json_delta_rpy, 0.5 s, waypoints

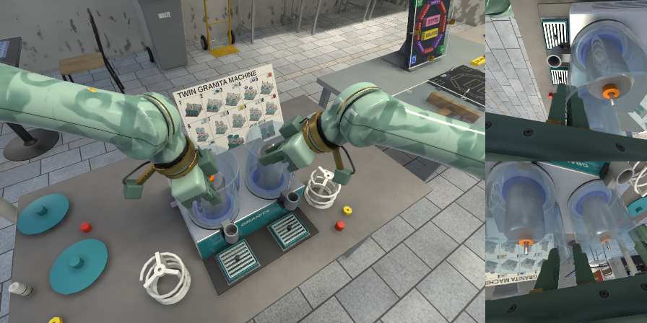R 483 -57 297, 32 57 -76, -85 52 3, 20. L 399 56 269, 7 -34 -94, 96 26 -2, 4. Base. Head 0 49. Camera 150 -1 657, 66 0 -75, 0 -100 0

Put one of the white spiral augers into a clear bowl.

{"right": {"position": {"x": 6.8, "y": -86.2, "z": 32.1}, "rotation": {"roll": -6.1, "pitch": 1.2, "yaw": 6.1}, "grip": 0.22}, "left": {"position": {"x": 1.2, "y": 2.7, "z": -12.9}, "rotation": {"roll": -0.3, "pitch": 1.1, "yaw": -0.1}, "grip": 0.00}, "base": {"forward": 0.0, "left": -0.1, "turn_left": 0.0}, "head": {"pan": -0.1, "tilt": 0.0}}
